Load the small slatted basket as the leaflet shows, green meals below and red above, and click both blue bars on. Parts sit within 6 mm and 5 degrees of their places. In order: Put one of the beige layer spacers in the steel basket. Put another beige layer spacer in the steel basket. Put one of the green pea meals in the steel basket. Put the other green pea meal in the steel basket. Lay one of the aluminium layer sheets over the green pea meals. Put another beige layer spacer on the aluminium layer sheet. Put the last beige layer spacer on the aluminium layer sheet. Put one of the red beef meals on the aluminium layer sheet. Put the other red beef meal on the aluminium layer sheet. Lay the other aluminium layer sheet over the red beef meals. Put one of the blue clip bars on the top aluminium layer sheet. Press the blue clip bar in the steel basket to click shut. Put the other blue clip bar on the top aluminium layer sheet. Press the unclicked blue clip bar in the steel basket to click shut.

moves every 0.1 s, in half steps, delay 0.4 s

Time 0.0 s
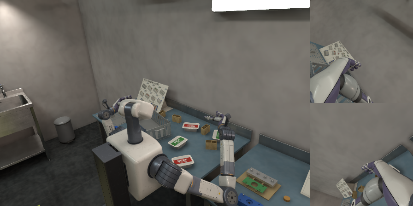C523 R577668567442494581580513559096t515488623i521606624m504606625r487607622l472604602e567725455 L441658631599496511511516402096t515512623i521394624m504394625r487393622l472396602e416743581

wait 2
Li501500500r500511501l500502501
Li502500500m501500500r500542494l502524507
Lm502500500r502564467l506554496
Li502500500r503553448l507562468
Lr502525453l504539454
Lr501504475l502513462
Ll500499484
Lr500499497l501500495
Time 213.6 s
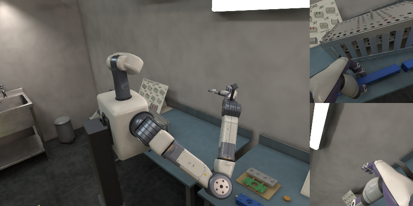C523 R575607523457494590589513543096t515488623i521606624m504606625r487607622l472604602e546668419 L412743668523594475427499432017t515469624i524438626m507436625r490460560l479460554e381674588

L499416498500478500500t502489497i498507498m499505498r499499498l500499498
L499396498502470501500m499505499
L499390496502464501500r499499499
L504386495502462501500t502489497m500504499r500498499
L515394484500462500500
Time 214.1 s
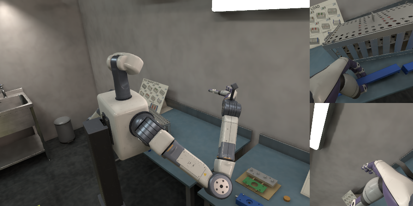C523 R575607523457494590589513543096t515488623i521606624m504606625r487607622l472604602e546668419 L412739668523594476429499429017t515470624i524438625m507437625r490459558l479459552e378673586

L536408465500462500500
L555432444500462500500e485506441
L570456427499462502500e509536438
L578472422499462502500e522548442
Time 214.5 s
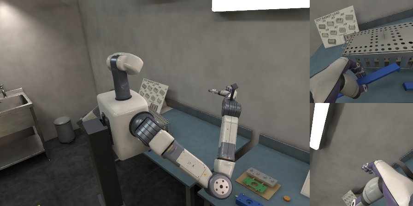C523 R575607523457494590589513543096t515488623i521606624m504606625r487607622l472604602e546668419 L412715667528595484450500413018t515470624i523437626m506437625r490458556l478458551e366666575

L585482421500462500500e529550452
L592488432500462500500e540552472
L599494445500462500500t501490497i499506498
L605496457499462502500
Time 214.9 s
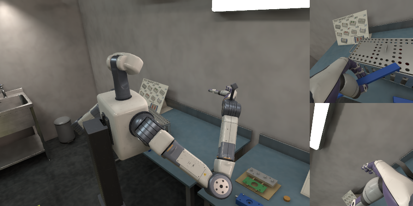C523 R575607523457494590589513543096t515488623i521606624m504606625r487607622l472604602e546668419 L423703656530595492474500403018t515470624i523437626m506437625r490457556l478458551e366671563

L610498469498462501500
L613500478499462502500
L614500485499462502500
L614500485499464502500
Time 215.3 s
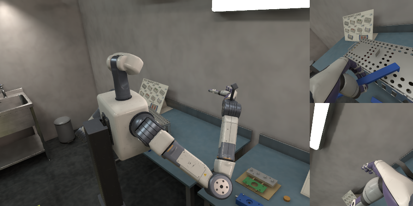C523 R575607523457494590589513543096t515488623i521606624m504606625r487607622l472604602e546668419 L439701644530595499497500400018t515470624i523437626m506437625r490457556l478458551e373679559

L614500485499462502500
L605500484499466502500
L590500486499470502500
L564500488499480502500
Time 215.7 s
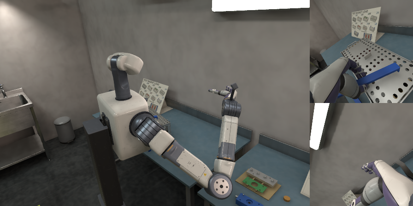C523 R575607523457494590589513543096t515488623i521606624m504606625r487607622l472604602e546668419 L461701639529596507523500403018t515470624i523437625m506437625r490457556l478458551e392691568

hold
L507500498
Le494498505
hold
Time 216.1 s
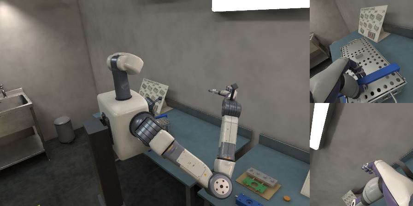C523 R576607523457494590589513543096t515488623i521606624m504606625r487607622l472604602e546668419 L482701637525596513545500411018t515470624i523437625m506437625r490457556l478458551e417698576

hold
L502520501497502503500
L501538502496504505500
L499544502496504505500
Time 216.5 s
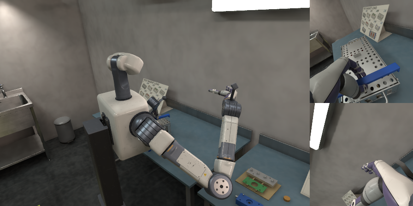C523 R575607523457494590589513543096t515488623i521606624m504606625r487607622l472604602e546668419 L486701636524596514549500413018t515470624i523437625m506437625r490457556l478458551e422698577

L498538499
L497528497500502500500
L493518496
L492512498504500495500
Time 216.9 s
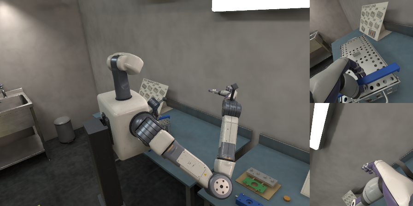C523 R576607523457494590589513543096t515488623i521606624m504606625r487607622l472604602e546668419 L486704636523597512548500412018t515470624i523437625m506437625r490457556l478458551e421698577

L492512498505500491500
L496512499504500493500
L498512499
L500508500501500498500
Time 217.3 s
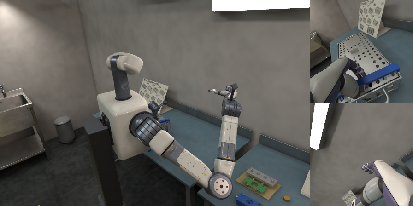C523 R575607523457494590589513543096t515488623i521606624m504606625r487607622l472604602e546668419 L485711636522597511546500411018t515470624i523437625m506437625r490457556l478458551e417699573

hold
hold
L500502500t500492498i500504499
Lt500497500i500501500m500501500
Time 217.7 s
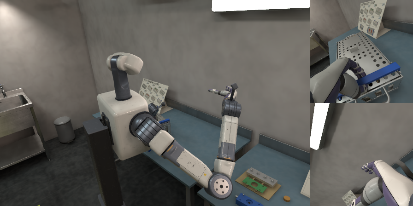C523 R575607523457494590589513543096t515488623i521606624m504606625r487607622l472604602e546668419 L485713636526596514546500411018t515470624i523437625m506437625r490457556l478458551e415699571

Lt500501500i500499500m500499500
Lt500503500i500497500m500497500
Lt500505500i500495500m500495500
hold
Li500496500m500496500
Lm500497500
hold
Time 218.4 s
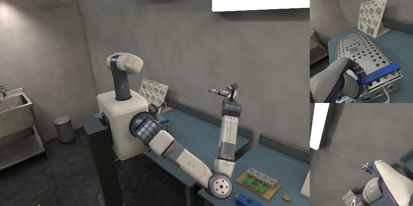C523 R575607523457494590589513543096t515488623i521606624m504606625r487607622l472604602e546668419 L485713636527595514546500411022t515472624i524435626m506435625r490457556l478458551e415699570

hold
L500496500e498498508
L500482500m500501500e502496513
L499470504r500501502l500501501
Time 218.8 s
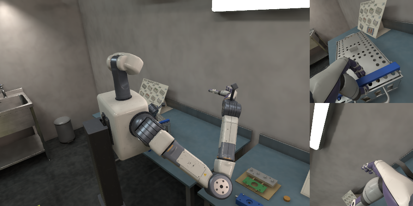C523 R575607523457494590589513543096t515488623i521606624m504606625r487607622l472604602e546668419 L485713636527595514546500411029t515475625i524431626m506431625r490457556l478458551e415699570

L492474519r500502506l501502505
L484488533r500501504l500501504
L487504529m500499500r500503504l501502504
L493516515r500502504l501502503
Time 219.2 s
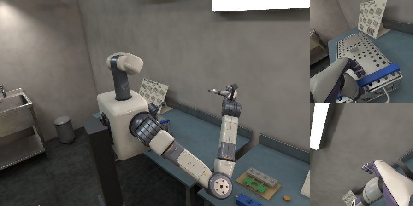C523 R575607523457494590589513543096t515488623i521606624m504606625r487607622l472604602e546668419 L485710636527595514546500411030t515476625i524430626m506431625r490457556l478458551e415699572

L499524502
L499530498l500500502
L500540500r500500502
L501548502r500499501
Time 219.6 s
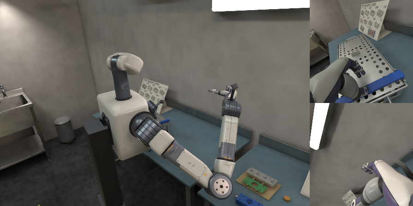C523 R575607523457494590589513543096t515488623i521606624m504606625r487607622l472604602e546668419 L482710641527595514546500411030t515476625i524430626m506431625r490460562l479461556e415698574

L503550505t497502501r500499501l500500501
Lt496503501r500499501l500500501e492502493
Lt494504502
Lt493505502
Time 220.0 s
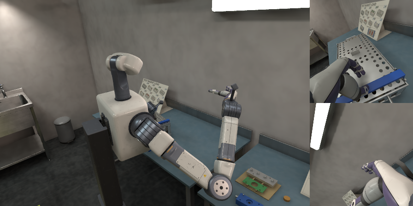C523 R575607521457494590589513543096t515488623i521606624m504606625r487607622l472604602e546668419 L482711640528595514546500411028t518474624i524430626m506430625r490461565l479461558e414698573

Lt492505502
L504530507t492505502
L504498507t491506502
L501470509502502507500t490509502i500498500m500498500
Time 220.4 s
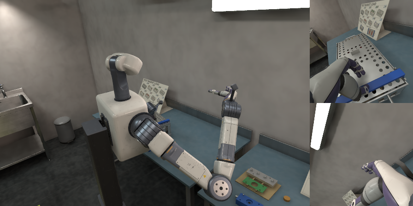C523 R575607521457494590589513544096t515488623i521606624m504606625r487607622l472604602e546668419 L482711640530595514546499411028t519473623i524430626m506430625r490460566l478461559e413698573

L498448508504512507500t491509501
L483440509506524508500t501502500e472478537
L464452516506532508500t505498499e444470533
L449470516508536507500t506496499e419468513
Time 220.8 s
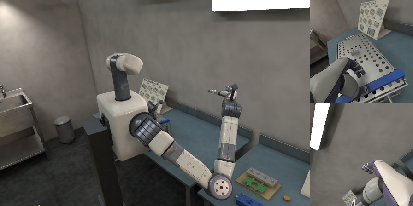C523 R575607523457494590589513543096t515488623i521606624m504606625r487607622l472604602e546668419 L482710640528595512546498411030t514476625i524430626m506430625r490460566l478461559e414698574

L443486503508538507500
L443494482508538507500
L447496463508538507500
L448496451508538507500
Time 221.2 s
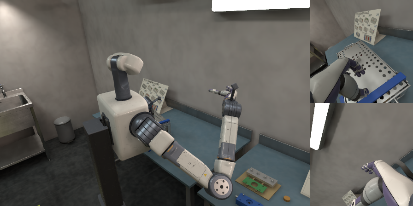C523 R575607522457494590589513543096t515488623i521606624m504606625r487607622l472604602e546668419 L478700643525596512531504405036t513479625i524428626m506428625r490460566l478461559e410695580

L451496443509538505500
L452498444509538505500
L456500447508538502500e408434432
L456504447510538503500e411422429
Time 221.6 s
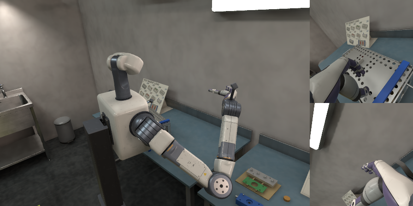C523 R575607523457494590589513543096t515488623i521606624m504606625r487607622l472604602e546668419 L467699639523597511504510401034t515478624i524428626m506428625r490460566l478461559e391689575

L456512447510538503500e422420420
L461526450510538503500e445436412
L466542460510538501500e469454417
L475558471511538499500e480466435
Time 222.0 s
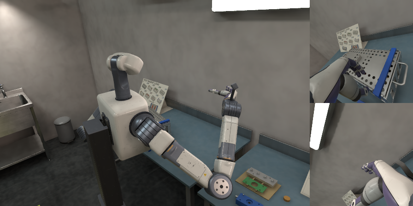C523 R575607523457494590589513543096t515488623i521606624m504606625r487607622l472604602e546668419 L456699627523597511475517405034t515478624i524428626m506428625r490460566l478461559e368674558

L486568483509538499500e485474468
L494574494509538499500e486478504
L496574499511538499500e476464543
L496568501511536497500e471450573
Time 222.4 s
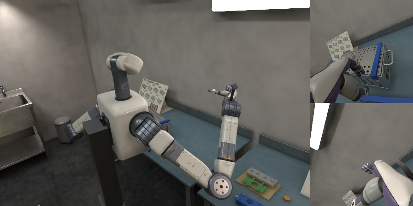C523 R575607523457494590589513543096t515488623i521606624m504606625r487607622l472604602e546668419 L450706618524596511450522416034t515478624i524428626m506428625r490460566l478461559e359664543

L496560499507532496500
L498542501505522497500
L500520500
hold
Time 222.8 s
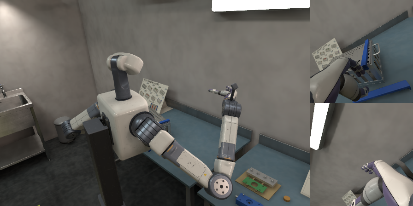C523 R575607523457494590589513543096t515488623i521606624m504606625r487607622l472604602e546668419 L449720617528595511431528433034t515478624i524428626m506428625r490460566l478461559e355657549

L501500498
hold
L500504500
L506526502
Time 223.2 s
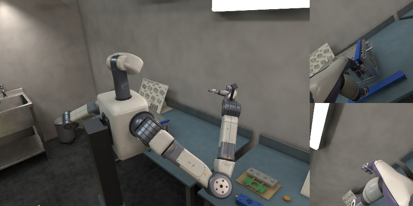C523 R575607523457494590589513543096t515488623i521606624m504606625r487607622l472604602e546668419 L448726617530595511425531441034t515478624i524428626m506428625r490460566l478461559e353652558

L508550502
L507564504
L505564504
L504558501
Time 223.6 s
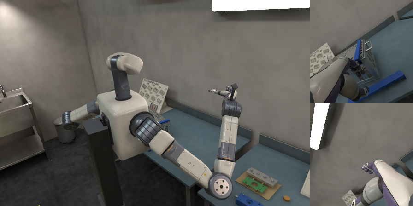C523 R575607523457494590589513543096t515488623i521606624m504606625r487607622l472604602e546668419 L449727617530595511425530441034t515478624i524428626m506428625r490460566l478461559e354653558

L502548501
L500528500
hold
hold
